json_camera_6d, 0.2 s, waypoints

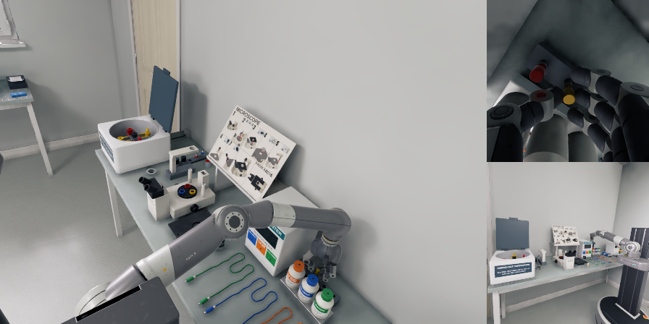R 300 437 1176, -10 83 55, 96 23 -17, 11, tips 0 -17 175, 30 12 176, 0 17 179, -30 11 176. Base. Camera 1844, 12 -82 -56
{"arm": {"position": [0.300, 0.437, 1.176], "rotation": [0.273, -0.512, 0.814, 0.957, 0.234, -0.174], "gripper": 0.011, "thumb": [0.000, -0.017, 0.175], "index": [0.030, 0.012, 0.176], "middle": [0.000, 0.017, 0.179], "ring": [-0.030, 0.011, 0.176]}, "base": [0.000, 0.000, 0.000]}

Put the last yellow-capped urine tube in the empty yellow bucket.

{"arm": {"position": [0.300, 0.434, 1.174], "rotation": [0.273, -0.513, 0.814, 0.956, 0.235, -0.174], "gripper": 0.000, "thumb": [0.000, -0.011, 0.173], "index": [0.030, 0.011, 0.176], "middle": [0.000, 0.007, 0.176], "ring": [-0.030, 0.009, 0.176]}, "base": [0.000, 0.000, 0.000]}
